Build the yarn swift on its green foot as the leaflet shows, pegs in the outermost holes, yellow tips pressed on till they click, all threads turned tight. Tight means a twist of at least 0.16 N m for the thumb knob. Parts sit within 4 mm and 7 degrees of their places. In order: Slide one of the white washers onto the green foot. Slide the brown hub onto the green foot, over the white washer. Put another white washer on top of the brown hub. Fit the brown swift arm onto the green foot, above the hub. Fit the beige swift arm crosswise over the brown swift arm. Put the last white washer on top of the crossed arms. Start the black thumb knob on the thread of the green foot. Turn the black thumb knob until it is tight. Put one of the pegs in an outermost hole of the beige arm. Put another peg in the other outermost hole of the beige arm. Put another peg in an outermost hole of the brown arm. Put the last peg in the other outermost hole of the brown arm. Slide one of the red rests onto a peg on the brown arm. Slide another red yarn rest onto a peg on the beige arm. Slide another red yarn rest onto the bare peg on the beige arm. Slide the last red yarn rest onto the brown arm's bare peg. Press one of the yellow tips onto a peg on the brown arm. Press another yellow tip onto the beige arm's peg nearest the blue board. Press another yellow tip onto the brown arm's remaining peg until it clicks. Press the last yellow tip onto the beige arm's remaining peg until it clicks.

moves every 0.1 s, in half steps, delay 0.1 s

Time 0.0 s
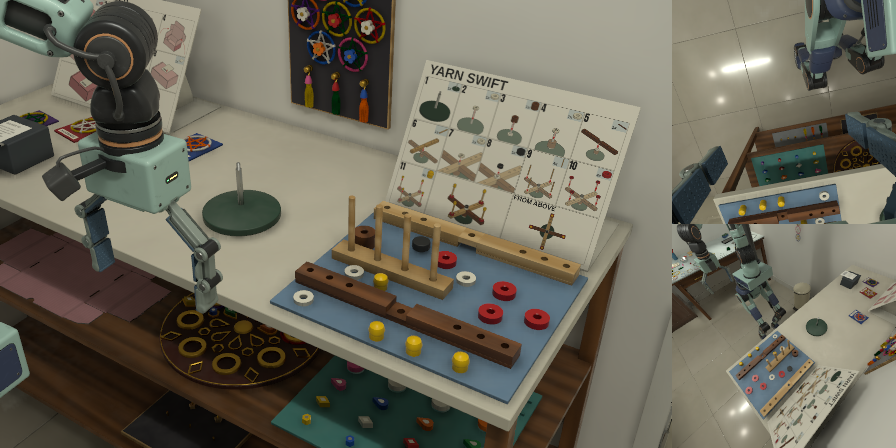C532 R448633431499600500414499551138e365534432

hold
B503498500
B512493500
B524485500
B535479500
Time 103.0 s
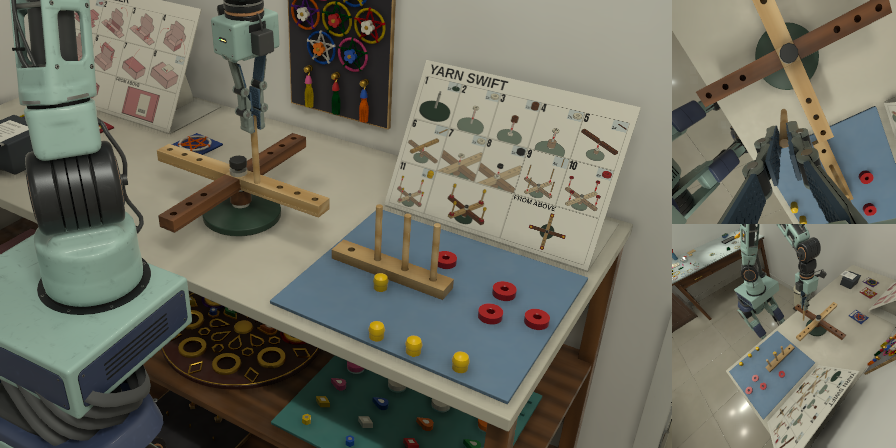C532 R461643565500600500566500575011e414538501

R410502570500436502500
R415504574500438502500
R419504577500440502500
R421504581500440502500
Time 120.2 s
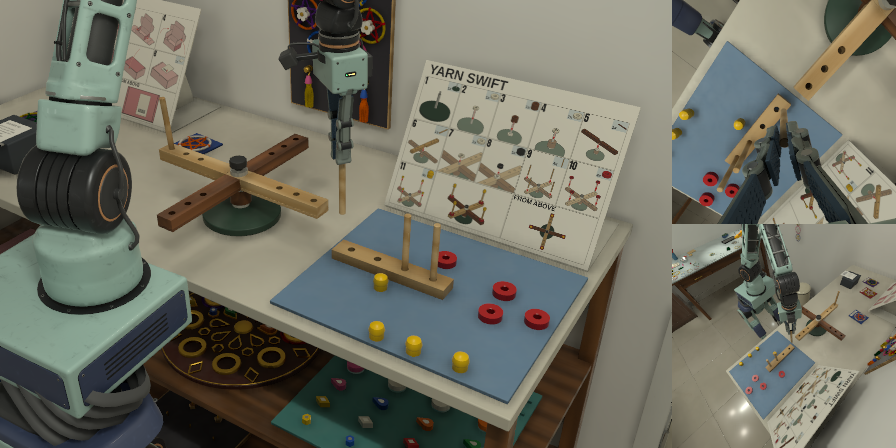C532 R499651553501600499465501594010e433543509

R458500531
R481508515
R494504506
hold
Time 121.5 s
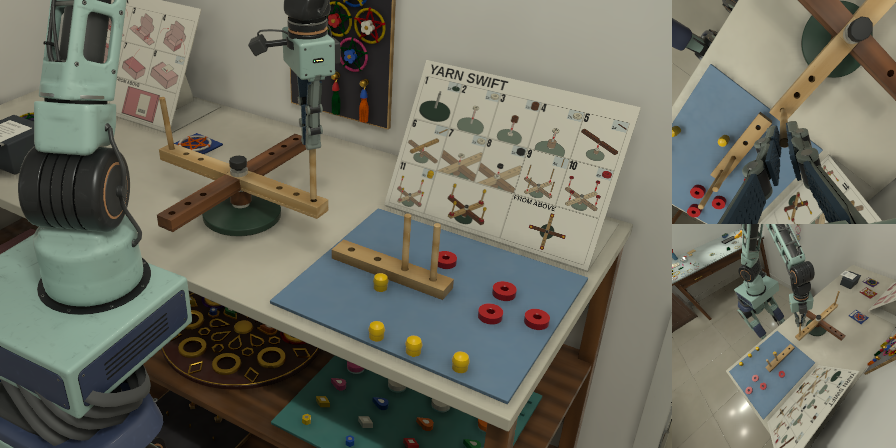C532 R489650561500600500465500594010e429542509

R500508502
R502508500500500502500
R502508498
R504508498502500502500
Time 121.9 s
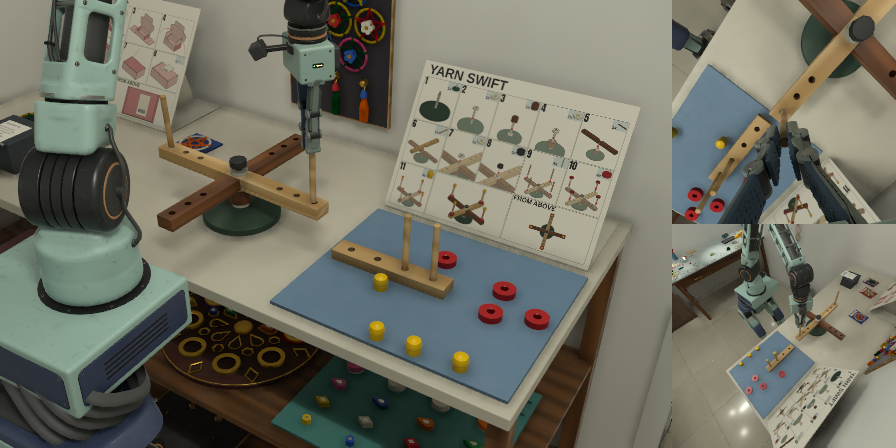C532 R489652561500600500465500594010e430543510

R504508496502500502500
R504508496e500504506
R504508498502500502500e501504508
R502508498502500504500
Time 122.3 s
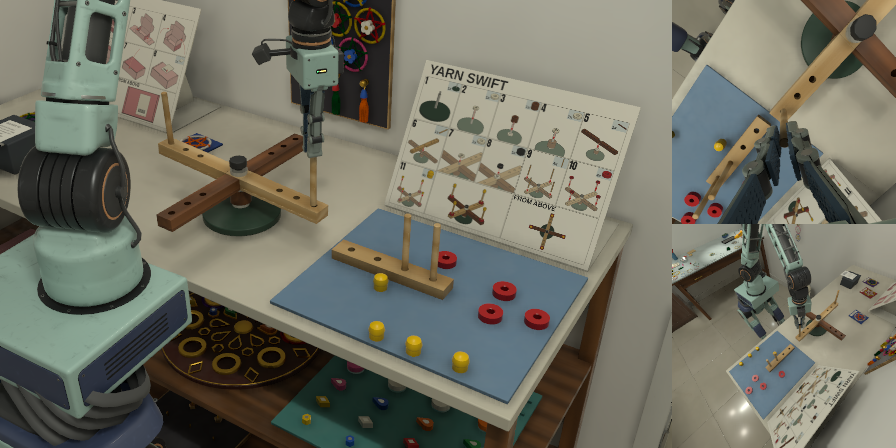C532 R490654561498600502465498594010e431543510

R504508498
R502510498
R502512498500500502500
R500514498
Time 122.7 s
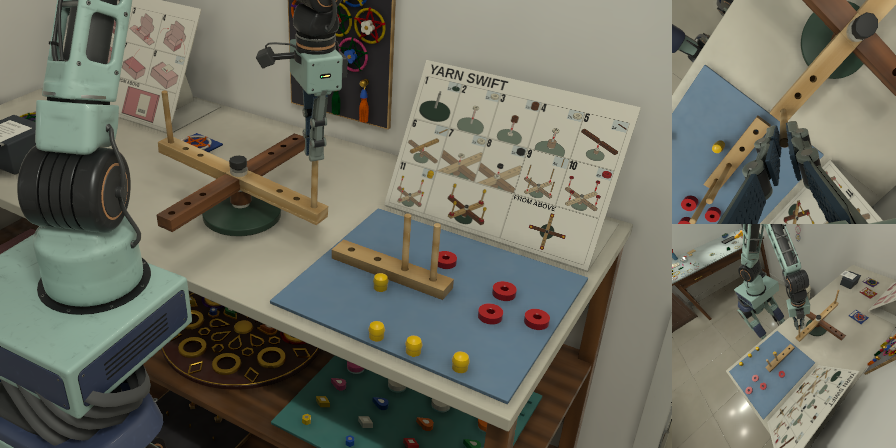C532 R490655560496600503465496594010e431544511

R500516498500500502500
R500518500
R500520500
R500520500
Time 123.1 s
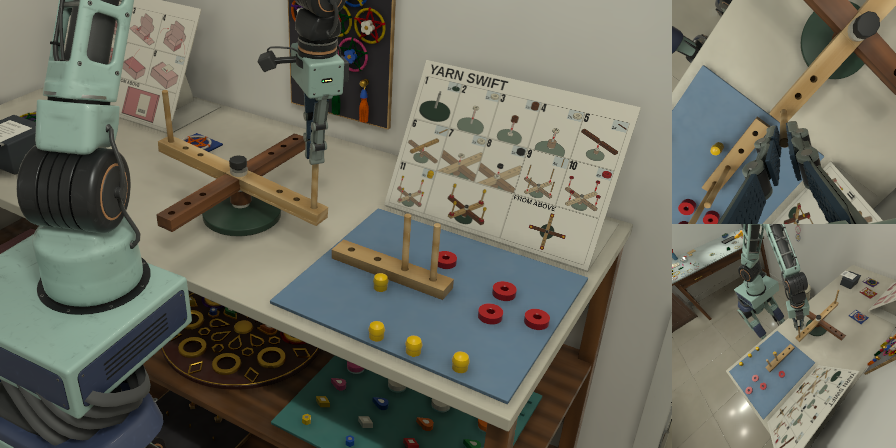C532 R490657560495600504465495594010e432544512

R500520500500500500500
R498522500
R498522500
R498522500
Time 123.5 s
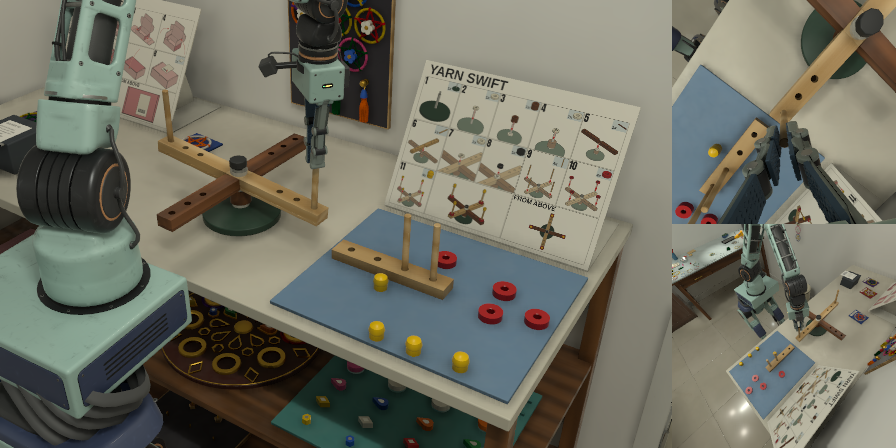C532 R491659560495600504465495594010e433545513

R500522500500500502500
hold
R502502502500500500500
R498502502498500500500
